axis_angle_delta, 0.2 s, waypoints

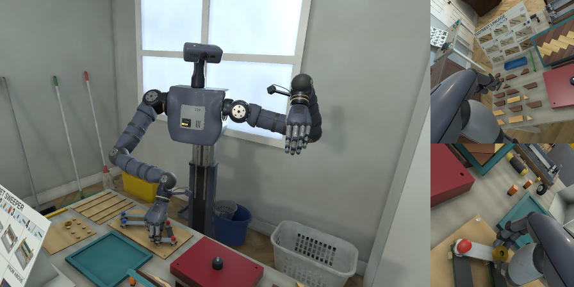R 486 9 43, 0 1 -100, 100 -4 0, 15, tips 9 34 123, 25 63 124, 7 66 126, -10 43 56, -22 42 51. L 409 454 470, 0 0 -100, -100 0 0, 96, tips 15 12 123, 21 -106 124, 4 -106 125, -13 -107 122, -28 -104 102. Base. Camera 1260 414 718, -92 -24 -30, -27 96 6

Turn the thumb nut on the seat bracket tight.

right position: -0.1 -0.1 0.0; rotation: 0.00 0.00 -1.00 3.5; gripper: 0.1; thumb: 1.6 3.0 -1.4; index: -0.4 -1.4 -0.5; middle: -0.2 -2.3 -1.1; ring: 0.0 0.0 0.0; little: 0.0 0.0 0.0
left position: -0.1 -0.1 0.0
base: 0.0 0.0 0.0
